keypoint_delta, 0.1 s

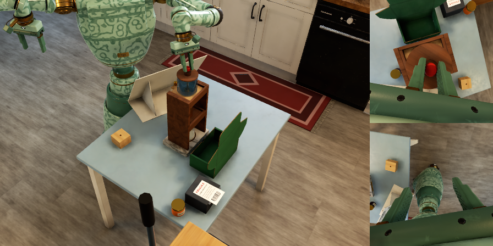R -609 861 1265, 0 100 2, -97 -1 24, 72. L 23 945 1245, 15 93 -34, -90 -1 -43, 20. Base. Camera 1402, 1 72 70, 100 -1 0

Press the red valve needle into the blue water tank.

R500500500 L500503500518501509482501492
